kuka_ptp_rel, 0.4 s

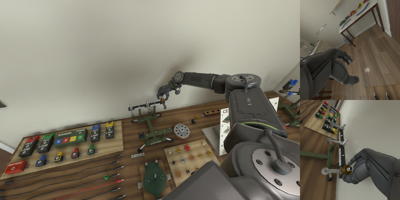R joints 84 64 -106 70 127 -43 -56, 568 -400 1024, 0 -1 -100, 73 68 0, 20, tips 12 17 104, 12 62 106, 5 37 62, -8 34 55, -18 33 50. L joints 108 71 -126 61 66 -74 91, 469 685 1109, -1 0 -100, 8 -100 0, 44, tips 12 -11 105, 20 -67 105, 6 -68 105, -8 -34 55, -18 -33 50. Torso joints 868. Base. Head -30 43. Camera 126 -41 1543, 63 -37 -68, -51 -86 0

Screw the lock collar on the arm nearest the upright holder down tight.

R: PTP_REL {A1 0.10, A2 0.08, A3 -0.05, A4 -0.10, A5 0.07, A6 -0.33, A7 0.55}
R: GRIP(12.3)
R: SET_thumb({thumb_x -0.1, thumb_y 5.4, thumb_z 0.2})
R: SET_index({index_x 0.1, index_y -5.5, index_z 0.0})
L: GRIP(44.4)
